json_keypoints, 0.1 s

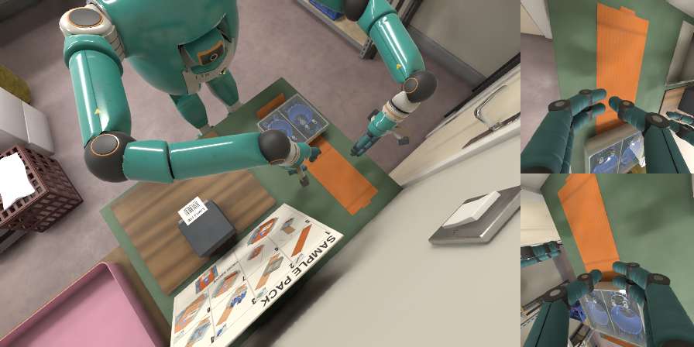R 571 14 96, 13 45 -88, -25 -85 -47, 14, tips 0 -16 145, 12 15 147, -12 15 146. L 640 163 67, 1 -48 -88, -1 -88 48, 3, tips 0 11 143, 12 -9 145, -12 -9 145. Base. Camera 690 -235 759, -26 18 -95, 65 76 -4
{"right": {"points": [554.6, -40.6, 202.0, 574.9, 28.1, 104.2, 566.3, -1.1, 88.0], "thumb": [0.0, -16.3, 145.4], "index": [11.5, 15.3, 146.5], "middle": [-11.5, 15.3, 146.5]}, "left": {"points": [638.9, 220.4, 172.4, 639.5, 153.2, 72.3, 639.7, 173.1, 61.5], "thumb": [0.0, 10.5, 142.9], "index": [11.5, -9.0, 144.7], "middle": [-11.5, -9.4, 144.6]}, "base": [0.0, 0.0, 0.000]}

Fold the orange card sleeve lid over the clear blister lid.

{"right": {"points": [602.0, -38.5, 193.0, 609.4, 32.6, 95.1, 606.2, 2.6, 79.0], "thumb": [0.0, -16.1, 145.3], "index": [11.5, 14.2, 146.4], "middle": [-11.5, 15.8, 146.7]}, "left": {"points": [648.9, 218.0, 155.6, 649.8, 146.4, 57.9, 649.9, 176.1, 41.9], "thumb": [0.0, 16.3, 145.8], "index": [11.5, -15.5, 147.2], "middle": [-11.5, -14.8, 147.1]}}
